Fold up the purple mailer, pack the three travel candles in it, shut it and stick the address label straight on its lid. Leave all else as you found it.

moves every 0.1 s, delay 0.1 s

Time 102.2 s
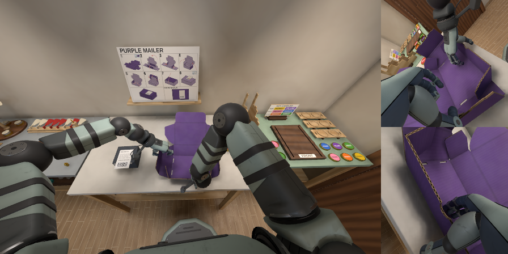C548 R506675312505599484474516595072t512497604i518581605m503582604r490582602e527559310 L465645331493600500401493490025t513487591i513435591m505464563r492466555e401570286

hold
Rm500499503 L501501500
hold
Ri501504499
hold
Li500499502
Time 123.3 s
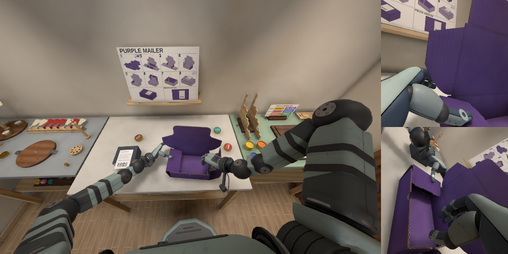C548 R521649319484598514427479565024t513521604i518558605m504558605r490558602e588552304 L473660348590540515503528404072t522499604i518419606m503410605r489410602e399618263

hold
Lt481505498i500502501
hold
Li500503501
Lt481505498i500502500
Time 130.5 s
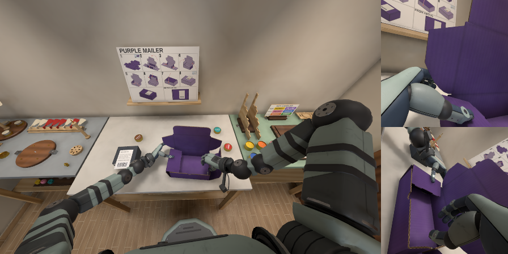C548 R521649319484598514427479565024t513521604i518558605m504558605r490558602e588552304 L473661348590540515503528404072t525499604i517418606m503410605r489410602e399618263

Li501500500
hold
Li500498499
Li500498499
R502498499500499501500t500498500i500502500m500502500r500502500
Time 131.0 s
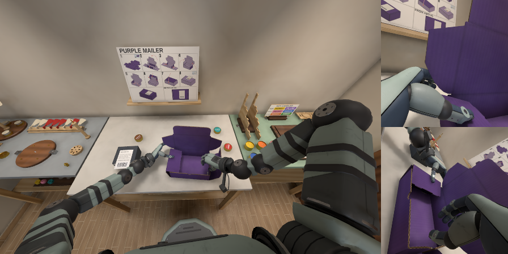C548 R521649319484598514427479565024t513521604i518558605m504558605r490558602e588552304 L473661348590540515503528404073t525499604i518418606m503410605r489410602e399618263

R510493501503494504500t500495500i500506500m500505500r500506500
R518488502507489508500t500491500i500509500m500509500r500509500
R523485503509486511500t500489500i500510500m500510500r500510500 Li500501500
R524484503509485511500i500508500m500508500r500508500 Li500502501
R523485504509485511500i500504500 Li500503501
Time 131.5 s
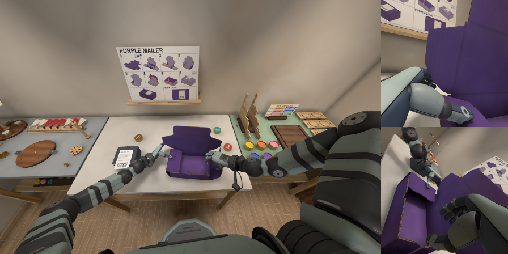C548 R529643320468593520421462548046t513510604i518569605m504569605r490569602e603553293 L472661348590540515504528404073t525499604i517417605m503410605r489410602e399618263

R522485504508486511500
R522486504508486511500 Li500503500
R523487505508485511500 Li500502500
R526493507507484511500
R528500510505484511500
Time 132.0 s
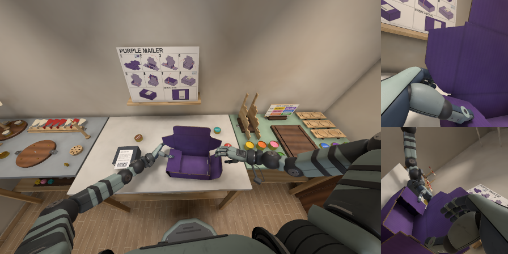C548 R540637324445581521422441520050t513508604i518570605m504571605r490571602e612557285 L473661348590540515504528404071t525499604i517421606m503410605r489410602e399618263

R528510511504486510500
R526518511502487509500
R520525509501490506500
R510531505501495503500 Li500501501
R500535501
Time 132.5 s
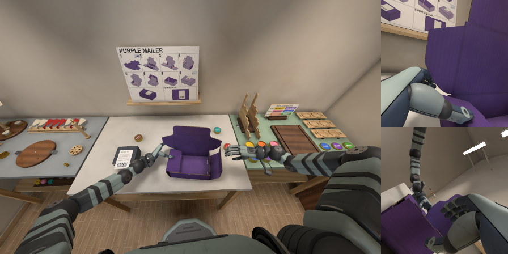C548 R551646329431572512428431503050t513508604i518570605m504571605r490571602e612578287 L472661348590540515503528404071t525499604i517421606m503410605r489410602e399618263

R496536499500500501500
R491527499
R484513500
R477501501 Li500499499
R475496501
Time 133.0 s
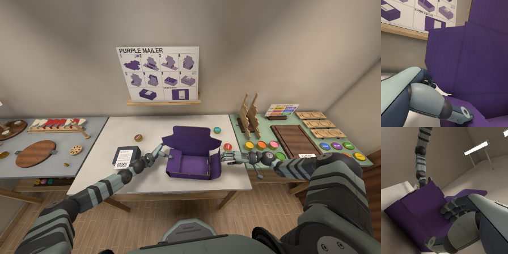C548 R547657329431571512429430502050t513508604i518570605m504571605r490571602e607588290 L472661348590540515504528404071t525499604i517421607m503410605r489410602e399618263

R475496500 Li500498499
R475497500 Li500500501
R475498501
R476500501 Li501500500
R476502501i500501500 Li500499499
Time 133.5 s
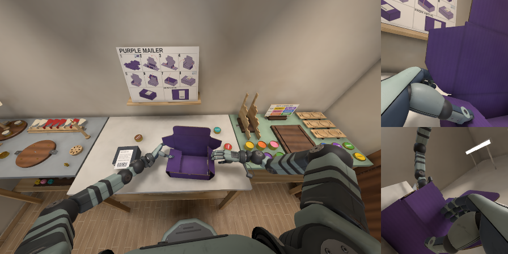C548 R533656330431571512428430503050t513508604i518570605m504571605r490571602e602585297 L473661348590540515504528404072t525499604i517419607m503410605r489410602e399618263

R476505501 Li500497498
R479508500502501497500 Li500494498
R486511499506502491500 Li501492497
R491513499509503486500e493486508 Li501492497
R493514499511503484500 Li501492497
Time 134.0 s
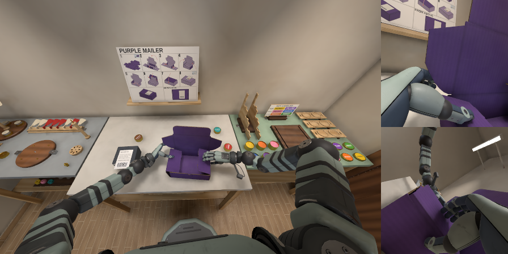C548 R525660330437576517423436500050t513508604i518571605m504571605r490571602e597585300 L473661348590540515503528404073t525499604i517417606m503410605r489410602e399618263

R494515498511503484500 Li501492497
R494515498510503485500 Li501492497
R495512499508502488500
R497506499504501493500
Ri500498500 Li500496498
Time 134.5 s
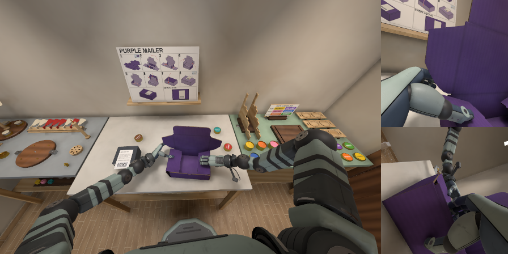C548 R523667330458584534410457495051t512507604i518572605m504571605r490571602e593578305 L473661348590540515504528404076t525499604i518410604m503410605r489410602e399618263

hold
Ri500498501
Li500497499
Li500498499
hold
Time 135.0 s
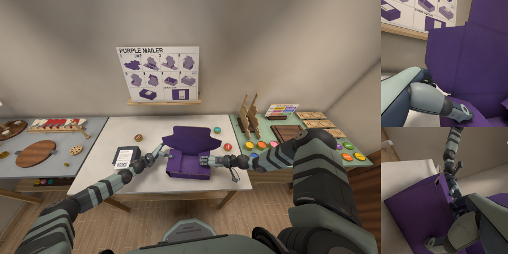C548 R523667330458585534410458495051t512507604i517571606m504571605r490571602e593578305 L473661348590540515504528404077t525498605i518408603m503410605r489410602e399618263

Rt501502501 Lt485509497
Ri500498500 Li500501500
Lt485510497
Rt500506500i500500499m500499500r500497500 Li500502500
Rt500508500i500499500m500498500r500495500
Rt500508499r500496500 Li500502501
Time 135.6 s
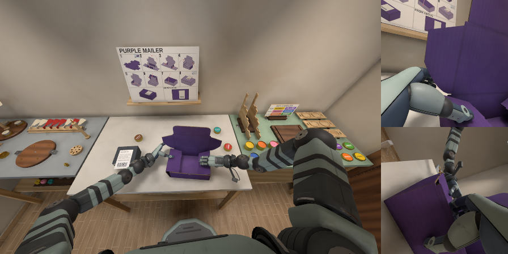C548 R523667330459585534410458495050t512508605i517571605m504570605r490570602e593578305 L473661348590540515504528404076t525499604i518410603m503410605r489410602e399618263

Rt501507499i500497500 Li500503501
R498500500 Li500505502
Rt501505500i500498500 Lt485509498i500507502
Li500507502
Li500506502
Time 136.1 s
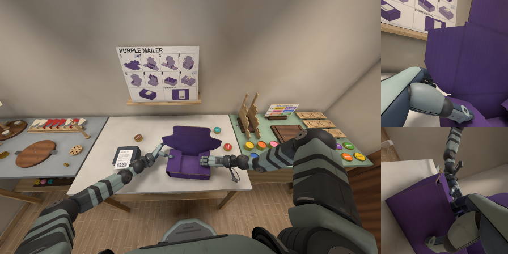C548 R523668330459585533409458495048t512509604i517571606m504569605r490567602e592578305 L473661348590540515504528404074t525499605i517416605m503410605r489410602e399618263

Rt501504500i500499500 Lt485509497i500505501
Rt501502500i501500500 Li501503501
Ri500501500m500501500 Lt485510497i501501500
Rt500501500
Rt500501500i500501500 Li500499500
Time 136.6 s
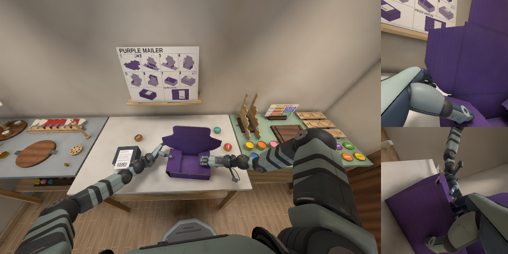C548 R523668330459585533409458495050t512508605i518572606m504569605r490567602e592578305 L473661348590540515504528404072t525500604i518421607m503410605r489410602e399618263

Rt500501500 Lt485509497
Ri500499500
Rt500504500i500498500
Rt501505500i500497500m500499500 Li500500499
Li500499500
Lt485508498i499498499
Rt500503500i500499500 Li499499500
Rm500501500
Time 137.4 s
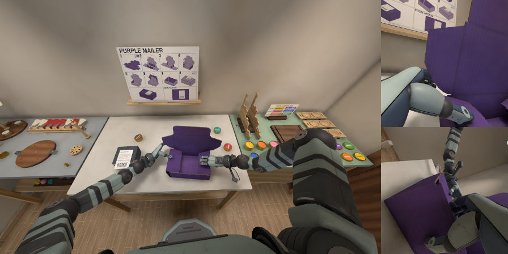C548 R523668330458585533410457495050t512508604i517572605m504569605r490567602e592578305 L473661348590540515504528404073t525500604i517418606m503410605r489410602e399618263

Rt500502500i501500500
Li501501500
Lt486507498
Ri500499500
Rt500503500i500498500
Li500501500
Lt486507498
hold
Ri500499500
hold
Li500501500
Rt501502500
Li500502501
hold
Li500502501
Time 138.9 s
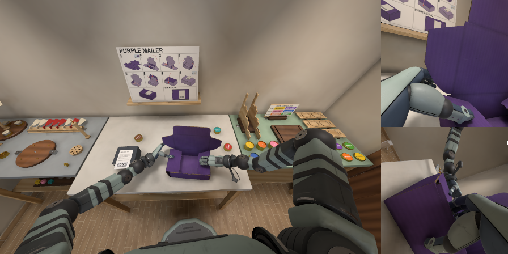C548 R523668330458585533410457495051t513507604i518573605m504570605r490567602e592578305 L473661348590540515504528404072t525499604i517420606m503410605r489410602e399618263

Rt500503500
Li500501500
Li500500499
Rt500504500i500498500m500499500 Li500499499
R499500498t501508500i500496500 Li500499500
R499501497i500495500m500498500r500499500 Li500501501
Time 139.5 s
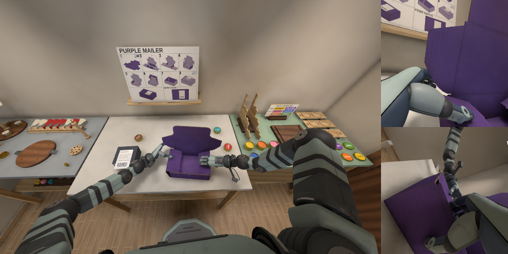C548 R523668330458585533410457495051t512507604i518572605m504570605r490567602e592578305 L473661348590540515504528404071t525499604i517421606m503410605r489410602e399618263

R499501498502501499500t501508500m500498500
R499502498503501497500 Li501500500
R499503499504502494500r500499500
R499504499505502493500 Li500498499
R499505500507503492500
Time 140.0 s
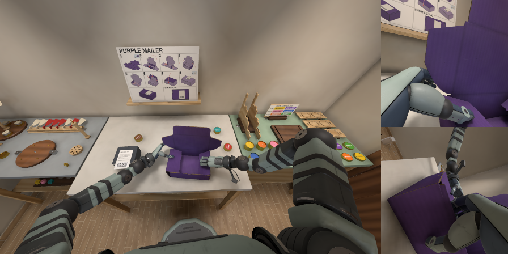C548 R523668330464585538407463496045t511511604i517570605m504567605r490566602e592577305 L473661348590540515504528404072t525499604i518420606m503410605r489410602e399618263

R499506500507504491500t502507499i500496500m500497499 Li500499500
R499506501508504490500t502507499i500496500r500497500 Li500499500
R499507501508504490500t502507499i500495500m500497500
R500507502509505490500t502508499i500494499m500497500r500496500 Li500501500
R501507502509506490500t502509499m500497500
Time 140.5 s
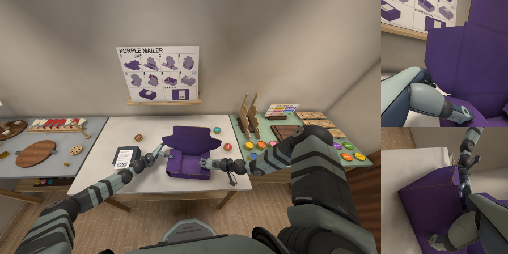C548 R524671331480584551402479498037t512515604i517566605m504564605r490563602e589576307 L473661348590540515504528404072t525499604i517418606m503410605r489410602e399618263

R501506501508507491500t501510499i500494500m500497500r500497500 Li500502501
R501506501507506492500t501510499i500494500m500497500 Li500501500
R501505500506505493500t501510499i500494500m500496500r500498500 Li500501500
R501504501505505493500t502511498i500493499m500496499r500497500
R503504501503504494500t502512497i500491498m500495499r500497500
